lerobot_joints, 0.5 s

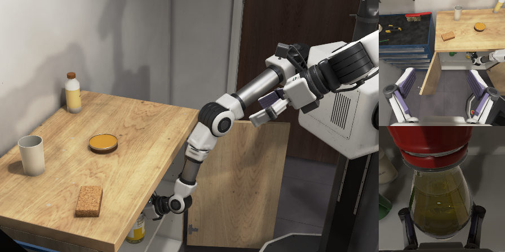R joints 74 -6 53 60 53 -21, 702 -320 620, 65 -62 -44, -69 -73 1, 72. L joints 170 15 101 38 -38 101, 597 223 1266, 58 -52 -62, -71 -70 -9, 96. Torso joints 623. Camera 1168 951 1745, -42 -76 -49, -88 47 3
{"right_j1.pos": 73.6, "right_j2.pos": -6.2, "right_j3.pos": 52.9, "right_j4.pos": 60.3, "right_j5.pos": 53.4, "right_j6.pos": -21.3, "right_grip.pos": 75, "left_j1.pos": 170.4, "left_j2.pos": 14.7, "left_j3.pos": 101.4, "left_j4.pos": 37.6, "left_j5.pos": -37.5, "left_j6.pos": 100.6, "left_grip.pos": 100, "t1.pos": 622.8}

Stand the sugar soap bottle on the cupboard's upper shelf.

{"right_j1.pos": 72.0, "right_j2.pos": -5.6, "right_j3.pos": 49.5, "right_j4.pos": 60.9, "right_j5.pos": 52.6, "right_j6.pos": -22.8, "right_grip.pos": 69, "left_j1.pos": 170.2, "left_j2.pos": 14.6, "left_j3.pos": 101.3, "left_j4.pos": 37.7, "left_j5.pos": -37.6, "left_j6.pos": 100.5, "left_grip.pos": 100, "t1.pos": 622.9}
